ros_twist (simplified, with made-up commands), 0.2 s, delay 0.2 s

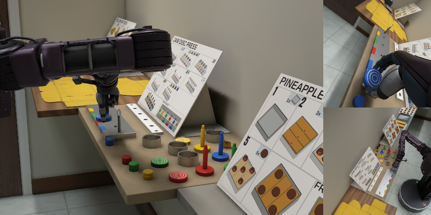R 396 -93 79, 0 -1 -100, 70 72 -1, 40, tips 13 13 104, 20 66 105, 5 66 105, -8 35 48, -18 35 43. Base. Camera -443 -1050 463, 73 63 -27, 66 -75 1

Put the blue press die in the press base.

twist: {linear: {x: 0.136, y: 0.029, z: -0.077}, angular: {x: 0.00, y: 0.02, z: -0.43}}
gripper: {position: 0.025}
thumb: {thumb_x: 0.000, thumb_y: 0.000, thumb_z: 0.000}
index: {index_x: 0.000, index_y: 0.000, index_z: 0.000}
middle: {middle_x: 0.000, middle_y: 0.000, middle_z: 0.000}
ring: {ring_x: 0.000, ring_y: 0.006, ring_z: -0.006}
little: {little_x: 0.000, little_y: 0.000, little_z: 0.000}
cmd_vel: {linear: {x: 0.000, y: 0.000}, angular: {z: 0.00}}
